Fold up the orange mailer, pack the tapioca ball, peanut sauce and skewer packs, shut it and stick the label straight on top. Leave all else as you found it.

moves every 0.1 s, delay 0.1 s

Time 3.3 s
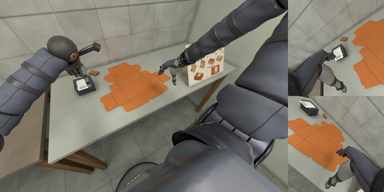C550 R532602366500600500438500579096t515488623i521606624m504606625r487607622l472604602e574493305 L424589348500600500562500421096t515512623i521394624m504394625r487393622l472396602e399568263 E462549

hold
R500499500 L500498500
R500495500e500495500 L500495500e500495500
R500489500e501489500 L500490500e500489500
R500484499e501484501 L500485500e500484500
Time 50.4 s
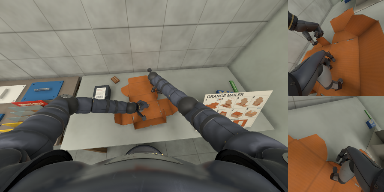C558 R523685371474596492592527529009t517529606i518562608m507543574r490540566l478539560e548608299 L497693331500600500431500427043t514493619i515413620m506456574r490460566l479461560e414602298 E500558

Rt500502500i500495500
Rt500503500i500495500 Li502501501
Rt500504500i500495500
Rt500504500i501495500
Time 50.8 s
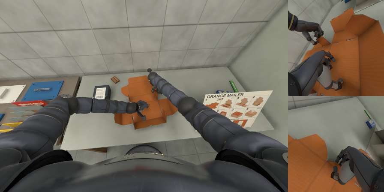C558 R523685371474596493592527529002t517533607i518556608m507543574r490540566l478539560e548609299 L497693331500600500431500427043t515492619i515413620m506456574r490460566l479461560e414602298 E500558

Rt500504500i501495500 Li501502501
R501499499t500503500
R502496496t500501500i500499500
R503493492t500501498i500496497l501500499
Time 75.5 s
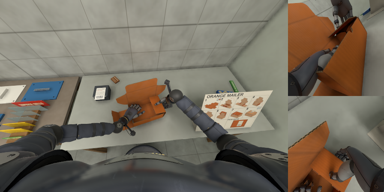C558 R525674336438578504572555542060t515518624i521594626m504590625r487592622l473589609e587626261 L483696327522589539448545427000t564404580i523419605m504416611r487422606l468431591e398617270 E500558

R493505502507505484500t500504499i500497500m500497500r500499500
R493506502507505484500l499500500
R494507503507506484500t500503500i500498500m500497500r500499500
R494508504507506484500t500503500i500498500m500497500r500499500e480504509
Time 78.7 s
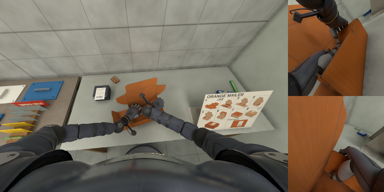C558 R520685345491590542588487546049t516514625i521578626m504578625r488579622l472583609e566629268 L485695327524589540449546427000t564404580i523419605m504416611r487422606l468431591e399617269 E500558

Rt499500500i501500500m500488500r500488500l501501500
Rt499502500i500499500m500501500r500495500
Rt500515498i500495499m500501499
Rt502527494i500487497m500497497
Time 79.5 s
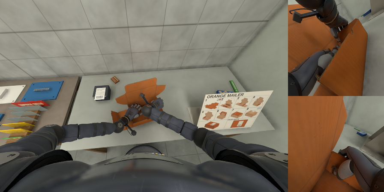C558 R520685345491590542588487546020t517534621i521571625m504568624r488567621l473583609e566629268 L485695327524589540449546427000t564404580i523419605m504416611r487422606l468431591e399617269 E500558

R500500500t500515496i499480495m501489498l500499500
Rt501517494i500480494m501490497
Rt501518494m501490497r500499500
Rt501519493i499481494m500490497
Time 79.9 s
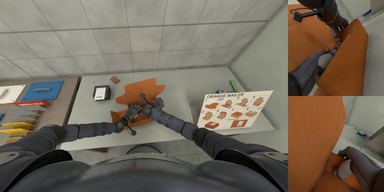C558 R520685345491590542588487546018t516533622i521567625m505564624r488565620l473582609e566629268 L485695327524589540449546427000t564404580i523419605m505416611r487422606l468431591e399617269 E500558

R498500500i499481494
Rr500499500
R498501500
R498503500501500499500
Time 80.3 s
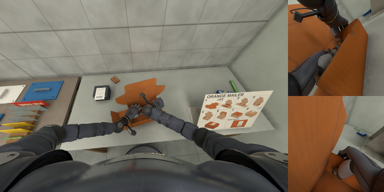C558 R521685346492590542588487546017t516533622i521566625m504563624r488564620l473582609e566629268 L485695327524589540449546427000t564404580i523419605m504416611r487422606l468431591e399617269 E500558

R498504499502500498500
R498506499502500497500
R498508500502500496500e494499503
R498508499506499494500
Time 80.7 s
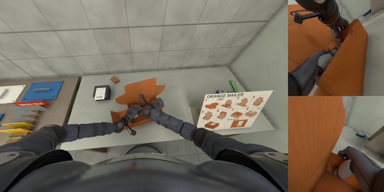C558 R521685346496589546588481544014t516535622i521565625m504562624r488564620l473582609e565629269 L485695327524589540449546427000t564404580i523419605m505416611r487422606l468431591e399617270 E500558

R499509499510496492500
R500510500511494491500
R501510501511494491500t501517494i499481493m500492497r500499500
R501512501511495492500t503520492i499484495m500495499
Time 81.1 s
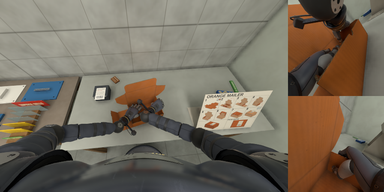C558 R522686347505581558580462546010t515537621i521564624m504559623r488564620l472582609e563630269 L485695328524589540449546427000t564404580i523419605m504416611r487422606l468431591e399617270 E500558

R502513502512496493500t503521492i499484495m500495499
R502515502513497495500
R503516503512497497500i500483495m501495499r500499500
R503516503511497499500t503518492
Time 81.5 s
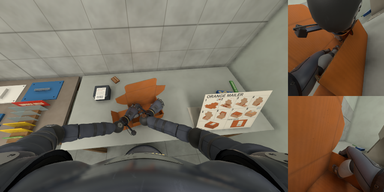C558 R522686348513575565573448545006t515540621i520564625m504557623r488563620l472582610e560630270 L485696328524589540449546427000t564404580i523419605m505416611r487422606l468431591e400617271 E500558

R504515503510498501500
R504516503509498502500
hold
hold
R502511503505499501500t502514495i501488497m500497499 L501503502
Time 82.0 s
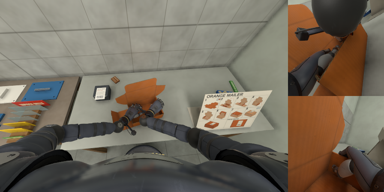C558 R522686348514574565572447545006t516540621i520564625m505557624r488562620l472582610e560630270 L485695328524589539449546427000t564404580i523419605m504416611r487422606l468431591e400617271 E500558

R500506502501500500500t500504499i500496500m500499500
R499504503t499499500i500501500m500501500r500501500l500501500
R499502503504499500500t499497500i499502500m500502500r500503500l500503500
R500498502t499496500i500503500m500504500r500504500l500504500
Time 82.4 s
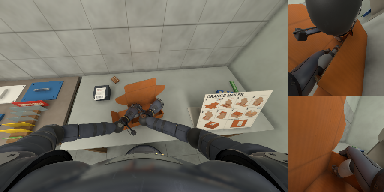C558 R521686347515576563572448546008t516539622i520566625m505558624r488563620l472583610e559630269 L485695327524589539449546427000t564404580i523419605m504416611r487422606l468431591e399617270 E500558

R500494502502499501500t499495500i500504500m500506500r500505500l500502500
R502491501498499506500t499483502i501513500m500514501r500512501l500508498e515497502 L501501501
R504490499493499510500t499483502i501514499m500514501r500510501l501506499e523496501 L502500501
R505489499490499512500i501507500m500511501l501503500e524496499 L502498502
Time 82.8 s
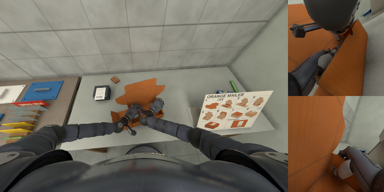C558 R522683346509578562574453548029t515528623i520575626m505568625r488572621l472589609e566629269 L485695327524589539449546427000t564404580i523419605m504416611r487422606l468431591e399617269 E500558

R504489498489499512500t500494501i501499500l501498501e523496498 L502497502
R503487496490498508500r500501500l500497501 L502492500
R503485495490498504500t500499500i500497500l499499500 L501487498
R503484494490498503500t500499500l499498500 L501484497e492493504
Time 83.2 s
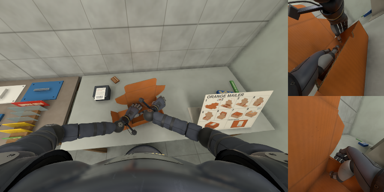C558 R523678344496587548578472556044t515518624i521577625m505576625r488576621l473589609e574627268 L486692327524589539449546427000t564404580i523419605m504416611r487422606l468431591e398616269 E500558

R503483493490497503500l499496500 L501483497e492492504
R505477491487495503500l500493500 L501478496e490490503
R507473489485493502500t500495500i500504500m499505500r500505500l500497500 L500472493500499500500e487488502
R505483491490488501500t500487500i500513500m499513500r500513500l501505500 L493473485498497501500
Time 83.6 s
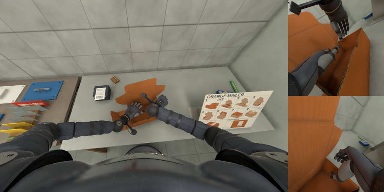C558 R525669340490594531576487564044t515517624i521576625m505576625r488577621l472583609e582624269 L487683326524588540450547427000t564404580i523419605m504416611r487422606l468431591e393612271 E500558

R503495495496484501500m500513500 L486476477497495501500
R502500497499482501500r500508500 L479479469495492501500
R502500498500482501500l500503499 L473481463494490502500e477487481
R502500499500483502500 L472483463494488502500e479488481
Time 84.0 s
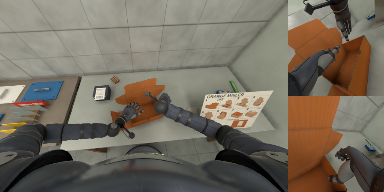C558 R526666338482596521558493581069t515505624i521589625m504589625r488589621l473589609e592620268 L479673314519591536456541420000t564404580i523419605m504416611r487422606l468431591e384606265 E500558

R502500499500483502500 L474485468493487501500
R502501499500482501500e523484501 L480490477493485499500
R502501499499482501500 L486493486494483498500
R502501499499482501500 L489495491494482498500
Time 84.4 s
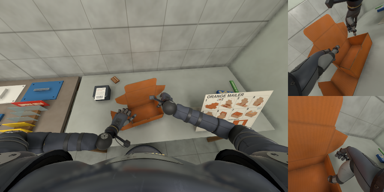C558 R526666337476596515534494594070t515504624i521589625m504589625r488589621l472591609e602613268 L468667302512594530475533409000t564404580i523419605m504416611r487422606l468431591e379604258 E500558

R502500499499483502500 L491496494494482497500
R502500499500483502500 L492497495494483497500
R502501499500482501500 L492497495494483498500e507508498
R501501499499482501500 L492497496494482498500e508508499
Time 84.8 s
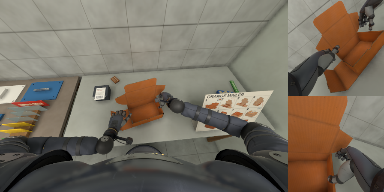C558 R527666336471595507508495600070t515504624i521589625m504589625r488589621l472591609e609606268 L464665298509597524501524403000t564404580i523419605m504416611r487422606l468431591e381608255 E500558

R501501499499482501500 L492498497494482497500e508509498
R502500500500483501500 L493498498495483497500e508509498
R502500499500483501500 L493497497495483498500
R501500499499482501500 L492497497494482498500
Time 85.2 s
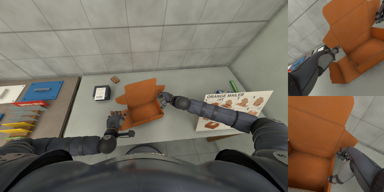C558 R527667335469595498481495598070t515504624i521589625m504589625r488589621l472591609e613598271 L460664297507598518529515405000t564404580i523419605m504416611r487422606l468431591e385612254 E500558

R502500499499484501500 L492497497494482497500
R501500500500490501500 L492498498494483497500
L493498498495483497500
L493498498495482497500
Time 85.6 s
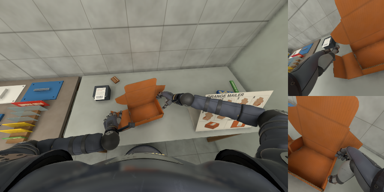C558 R528667335469595492462496592070t515504624i521589625m504589625r488589621l472591609e615593275 L457663295508599511554505416000t564404580i523419605m504416611r487422606l468431591e388615252 E500558

L493498499495482497500e507506500
L493498500495483496500e506505500
L493498501496483496500e505505498
L493499501496483496500
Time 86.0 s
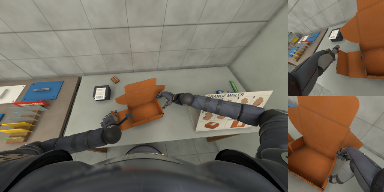C558 R528667335468595492462496592070t515504624i521589625m504589625r488589621l472591609e615593275 L454662295512599506574495433000t564404580i523419605m504416611r487422606l468431591e391618251 E500558

R500499500 L493499502496483496500
L494499502497485496500
L496500502498487496500e503502502
L496500503498488497500e492487526
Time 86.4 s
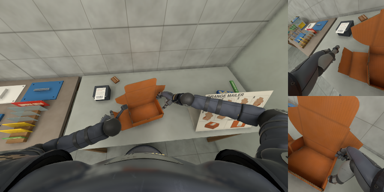C558 R528667335468595492462496593070t515504624i521589625m504589625r488589621l472591609e615593275 L451661295517598504588487454000t564404580i523419605m504416611r487422606l468431591e392620250 E500558

L494500505498486496500e488481532
L493500508498483495500e493488518
L494501508498482494500e499498504
L495501509499483494500e501502497
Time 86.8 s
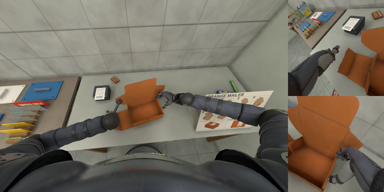C559 R528667335469595492462496593070t515504624i521589625m504589625r488589621l472591609e615593275 L449661298522597506595480476000t564404580i523419605m504416611r487422606l468431591e389615258 E500558

L496501510500483494500e503503496
L496502512500482494500
L496503513500482494500
L496503513501483494500
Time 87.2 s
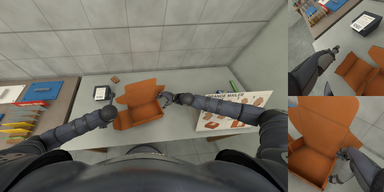C558 R528667335468595492462496593070t515504624i521589625m504589625r488589621l472591609e615593275 L448662303529595513596471502000t564404580i523419605m504416611r487422606l468431591e391616257 E500558

L496502513501483494500
L497502511500484494500
L498501506500490497500
hold
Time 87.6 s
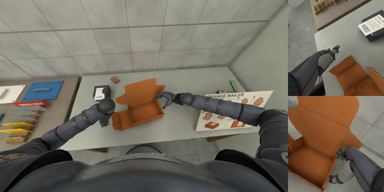C558 R528667335469595492462496593070t515504624i521589625m504589625r488589621l472591609e615593275 L446663308533592521589462525000t564404580i523419605m504416611r487422606l468431591e393618255 E500558

L500500501
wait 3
R500500499
R501499498
hold
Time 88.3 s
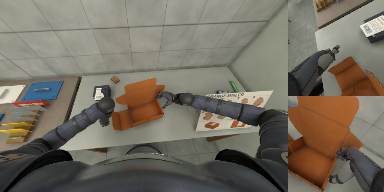C558 R528667334468595492462496593070t515504624i521589625m504589625r488589621l472591609e615593275 L446663309533592521589463526000t564404580i523419605m504416611r487422606l468431591e393618256 E500558

hold
hold
Li500500501
Lt509514509i500497508m500498502r500499501
Lt510544528i499488517m500493507r500496505l501497504
